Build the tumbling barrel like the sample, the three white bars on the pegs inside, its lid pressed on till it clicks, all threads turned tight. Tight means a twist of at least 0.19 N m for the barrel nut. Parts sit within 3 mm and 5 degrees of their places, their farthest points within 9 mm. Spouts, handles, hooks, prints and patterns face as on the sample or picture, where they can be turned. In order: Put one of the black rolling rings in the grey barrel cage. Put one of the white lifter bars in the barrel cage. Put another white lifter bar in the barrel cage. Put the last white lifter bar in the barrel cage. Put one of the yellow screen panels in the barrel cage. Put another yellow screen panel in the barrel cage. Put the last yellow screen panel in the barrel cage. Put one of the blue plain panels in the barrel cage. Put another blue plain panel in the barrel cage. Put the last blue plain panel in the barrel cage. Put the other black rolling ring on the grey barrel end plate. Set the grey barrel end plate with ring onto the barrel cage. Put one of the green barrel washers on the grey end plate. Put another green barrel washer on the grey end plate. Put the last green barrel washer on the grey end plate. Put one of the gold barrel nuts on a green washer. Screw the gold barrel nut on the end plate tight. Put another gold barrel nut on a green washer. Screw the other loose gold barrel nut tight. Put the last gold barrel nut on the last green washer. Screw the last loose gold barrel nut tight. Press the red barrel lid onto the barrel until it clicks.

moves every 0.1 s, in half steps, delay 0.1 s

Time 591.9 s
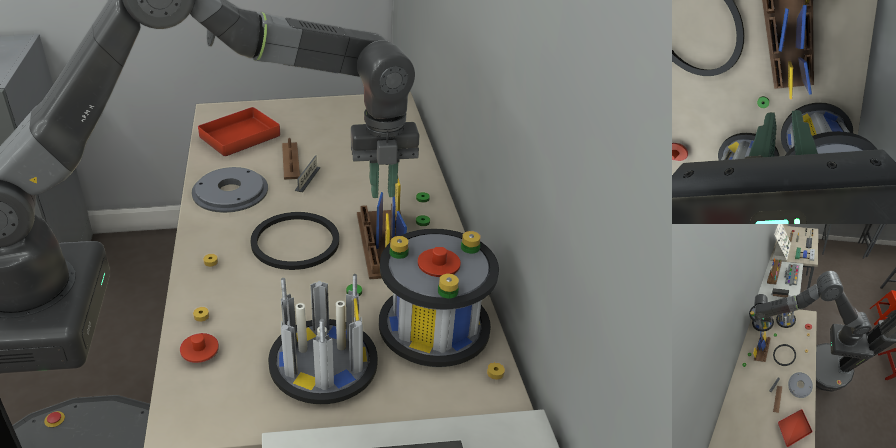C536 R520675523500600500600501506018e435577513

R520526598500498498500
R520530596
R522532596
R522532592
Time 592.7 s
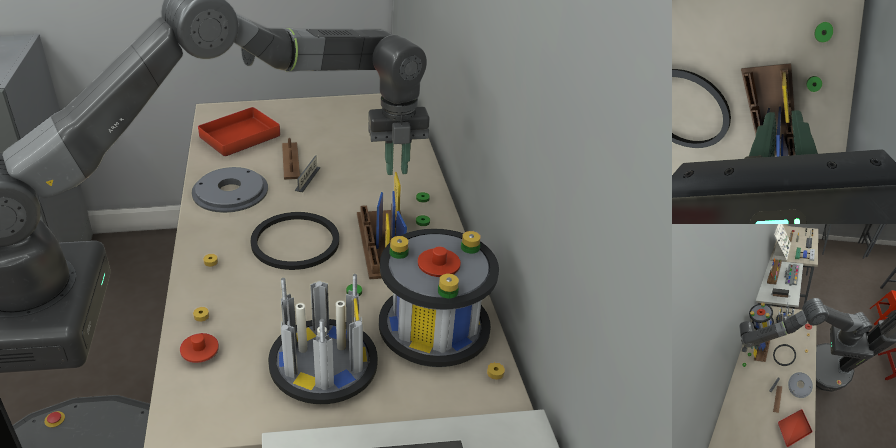C536 R529688561500600499600500507018e445598535

R500502504
hold
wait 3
R498498496
R499498494
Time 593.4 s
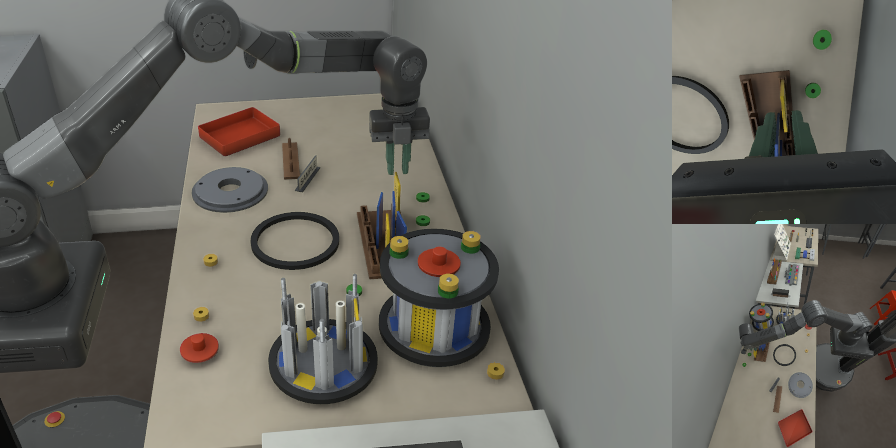C536 R529689563500600500600500507018e445600537

hold
hold
hold
R498518498500498500500
R498536498
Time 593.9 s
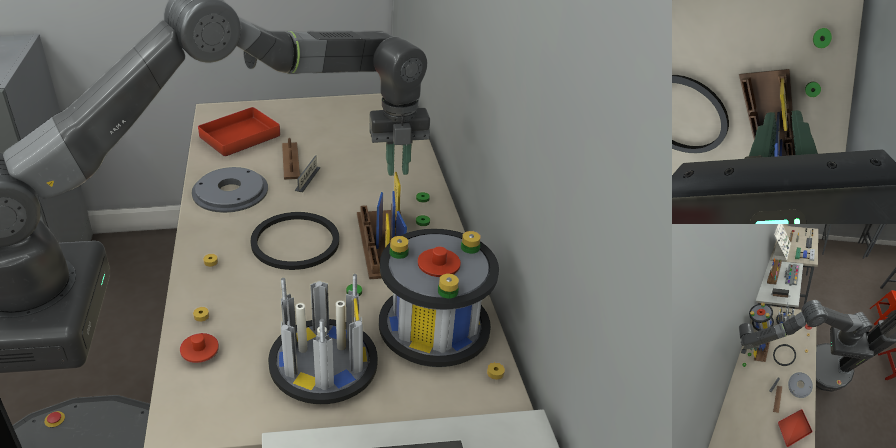C536 R529689562500600500600500507018e445600536

R498538498502498500500
R498524498502498500482
R498510498
R498504498
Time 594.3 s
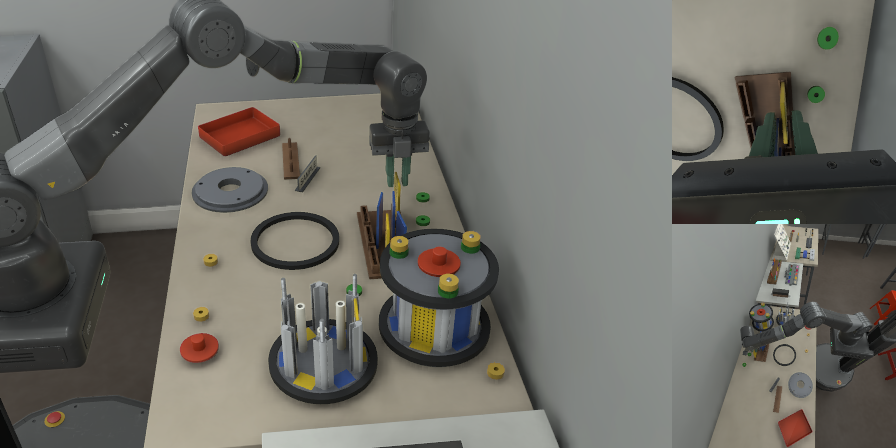C536 R529696562500600500600500509018e447603537

hold
hold
hold
hold
R498476498
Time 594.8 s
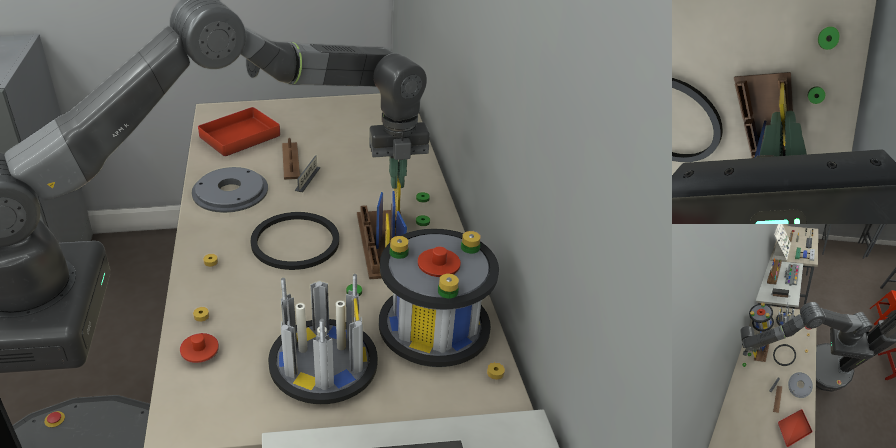C536 R529697562500600500600500509003e447603537

R498448498
R498418498
R498402498
R497396494500502500500
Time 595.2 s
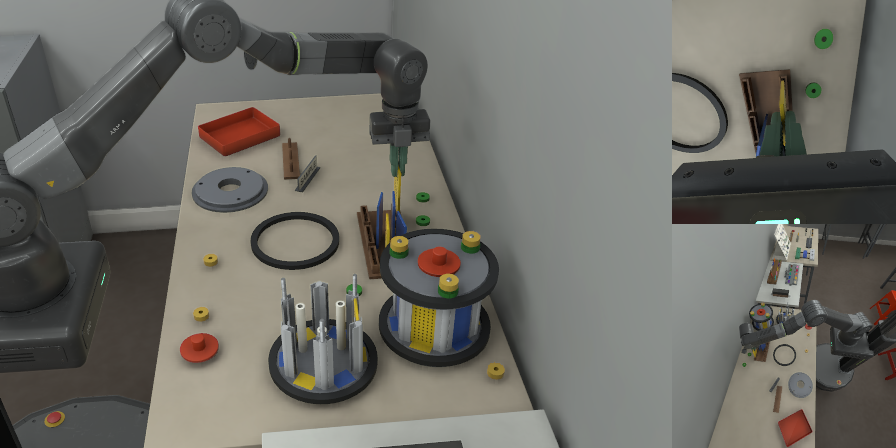C536 R529687562500600500600500509003e445599536

R491402485500506500500
R477416460500514500500
R461434437500522500500
R450450420500528502500
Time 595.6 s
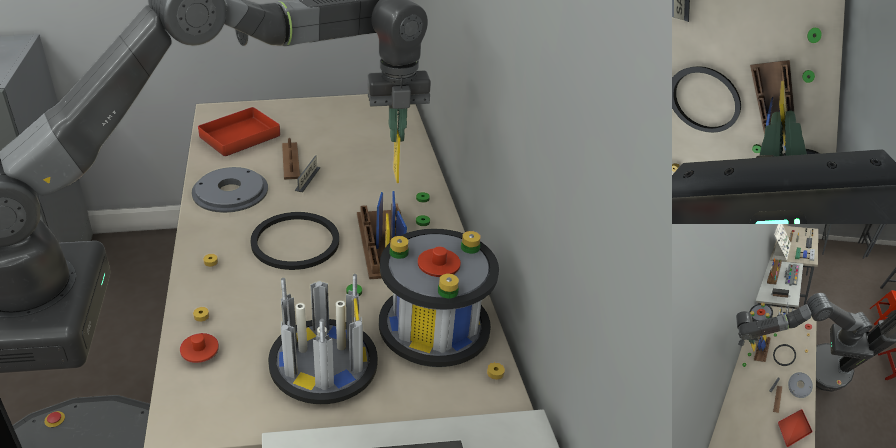C536 R528669560500600500600500506003e440589532

R447462411500532502500
R447472409500534500500
R445478407498534500500
R445482407498534500500
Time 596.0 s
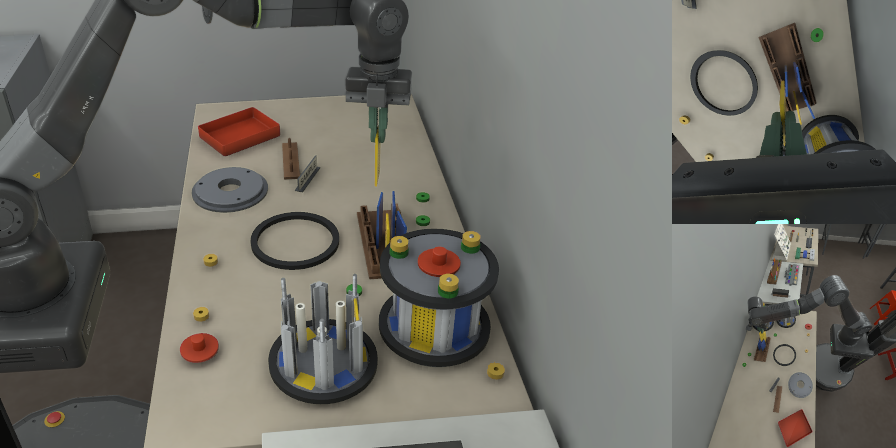C536 R517658540500600501598500480003e429573521

R445484407500534500500
R445486407500534500500
R443488407500534502500
R443490409500534502500
